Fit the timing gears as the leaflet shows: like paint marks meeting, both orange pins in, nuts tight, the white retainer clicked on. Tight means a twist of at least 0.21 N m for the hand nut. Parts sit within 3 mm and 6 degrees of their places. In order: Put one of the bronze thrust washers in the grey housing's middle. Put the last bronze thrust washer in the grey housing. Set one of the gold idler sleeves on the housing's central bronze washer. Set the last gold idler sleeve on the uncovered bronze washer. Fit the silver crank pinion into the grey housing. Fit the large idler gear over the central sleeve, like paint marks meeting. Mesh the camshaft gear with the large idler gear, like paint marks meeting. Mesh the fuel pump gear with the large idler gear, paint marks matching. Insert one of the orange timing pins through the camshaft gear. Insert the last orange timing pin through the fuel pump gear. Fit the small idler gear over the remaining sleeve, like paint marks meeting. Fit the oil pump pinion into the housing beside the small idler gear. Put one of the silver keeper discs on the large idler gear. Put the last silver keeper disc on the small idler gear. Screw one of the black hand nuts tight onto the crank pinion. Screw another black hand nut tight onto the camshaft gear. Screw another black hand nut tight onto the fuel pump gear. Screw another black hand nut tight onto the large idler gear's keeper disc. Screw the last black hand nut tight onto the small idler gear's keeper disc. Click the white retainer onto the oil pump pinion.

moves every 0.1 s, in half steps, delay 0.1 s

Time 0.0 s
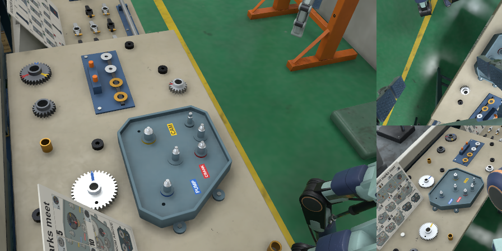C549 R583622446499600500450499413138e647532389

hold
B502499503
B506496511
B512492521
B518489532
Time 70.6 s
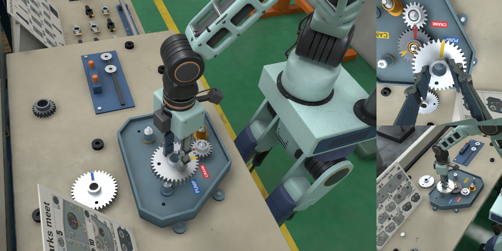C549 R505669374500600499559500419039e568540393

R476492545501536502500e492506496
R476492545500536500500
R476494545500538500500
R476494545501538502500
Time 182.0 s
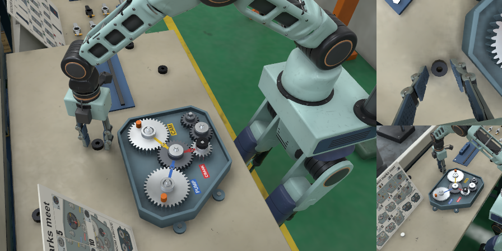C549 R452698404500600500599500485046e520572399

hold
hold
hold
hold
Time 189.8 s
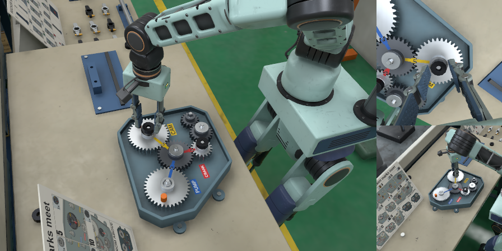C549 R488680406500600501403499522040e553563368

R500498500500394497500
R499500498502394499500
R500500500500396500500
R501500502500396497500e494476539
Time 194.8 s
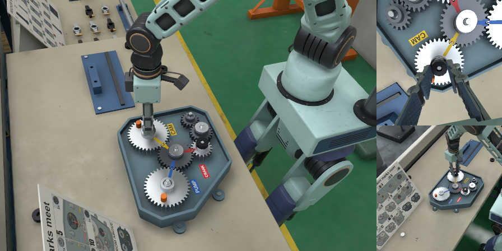C549 R488680406500600500496500400031e550550389

R498500501501608502500e507526452
R498500501501608502500
R498500501501610502500
R498500501502610503500
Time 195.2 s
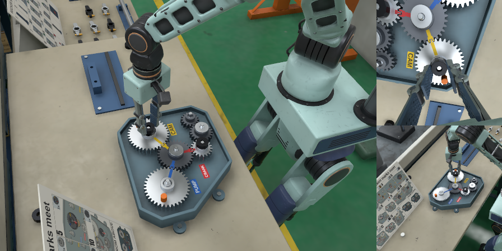C549 R488680406500600500424500436031e551555379

R500500503502608503500e510532453
R500500503501608504500
R500500503501608504500
R500500503502610503500e508538457
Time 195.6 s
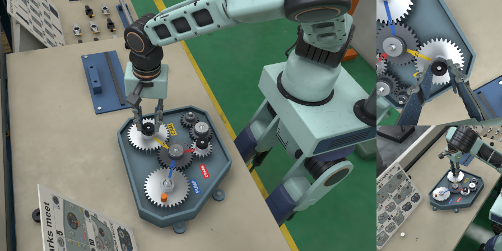C549 R488680406500600501401500512031e552562370

R498500501502610503500
R500500503502608503500
R500500503502608503500e509542461
R500500503502602503500
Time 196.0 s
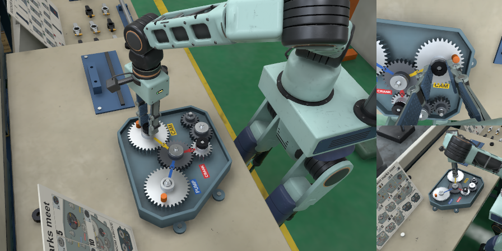C549 R488680406500600500443500582031e552570363

R498500501502562503500
R498500501504522502514
R498500501503502500509
R501500502
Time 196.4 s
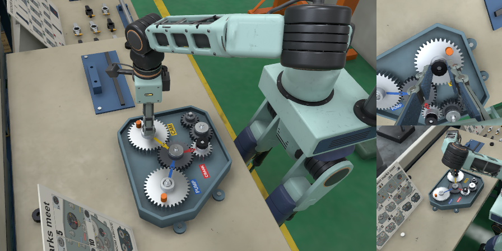C549 R488680406499600500488500599033e553575358

hold
R503500500501498502500
R500498500500484500500
R500496500502464499500
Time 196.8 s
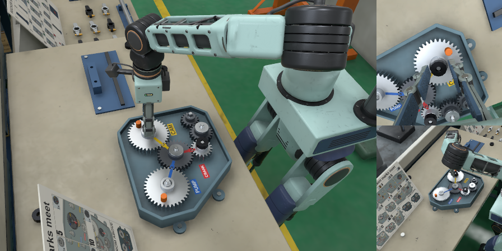C549 R488680406499600501487499599040e554575358

R500498500502434499500e501480514
R502500499500408497500
R500500500500398497500
R498500501499394498500e496464532
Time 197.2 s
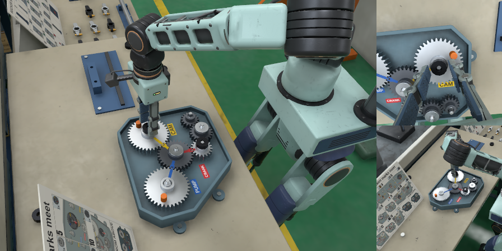C549 R488680406500600501443499582040e553570362

R500500500499396498500
R500500500500396497500
R500500500502396499500
R500500500500396500500e498468538
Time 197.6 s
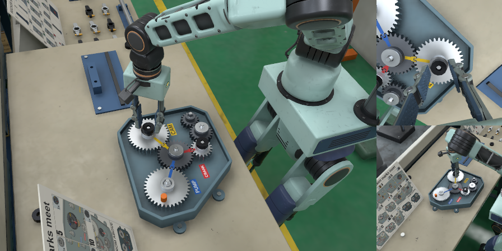C549 R488680406500600501401500516040e552562370

R502498499499394498500
R499498498500394497500
R499500498500396497500
R500500500500396497500e494478536
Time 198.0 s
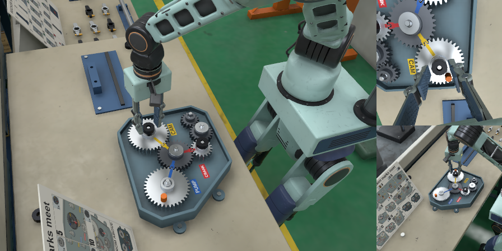C549 R488680406499600501420500440040e552555379

R500500500499394498500
R500500500499396498500
R501500502502394499500
R500500500502396499500e496486532
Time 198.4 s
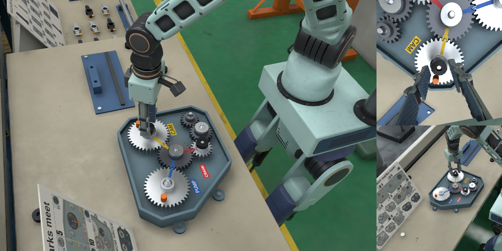C549 R488680406499600501487501401040e550550388

R502500499500396497500
R500500500499396498500
R500500500499394498500
R500500500500394497500e496492528
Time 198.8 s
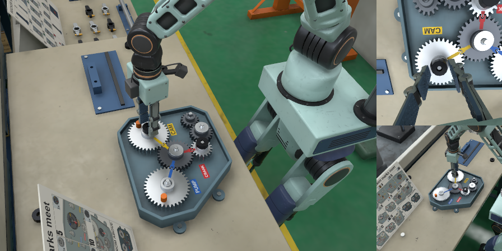C549 R488680406499600501562501421040e549547396

R499500498502396499500
R500500500499396498500
R501500502499396498500
R500498500500396497500
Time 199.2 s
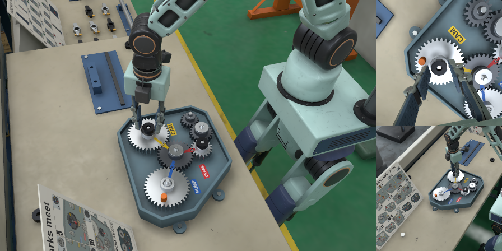C549 R488680406499600501600501490040e548546403

R500500497502396499500e495496521
R499500498500394500500
R500500500499396498500
R501500502500402497500
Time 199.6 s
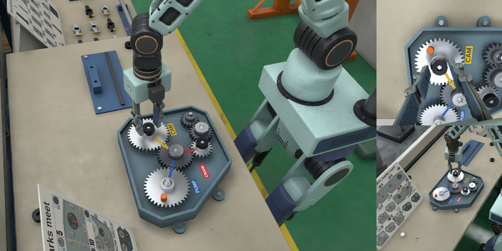C549 R488680406499600502577500564040e547545409

R500502500499440498500
R500504500500478500500
hold
hold
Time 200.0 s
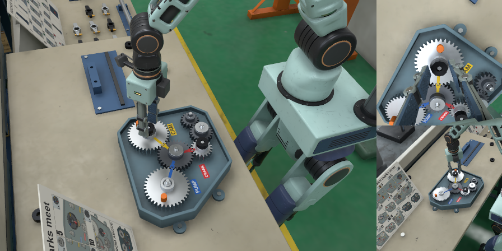C549 R488680406499600501538499592040e545544413

hold
R500500500500502500478
hold
hold
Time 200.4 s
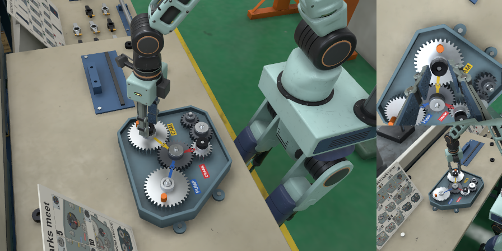C549 R488680406499600502539499592034e545544413

hold
hold
hold
hold
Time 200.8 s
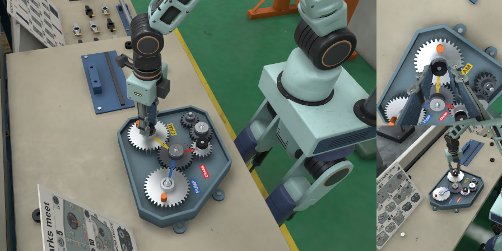C549 R488680406499600502539499592031e545545413

hold
R500500500498544501500e503502483
R500500500498590501500
R500500500500606503500
R500500500500608503500
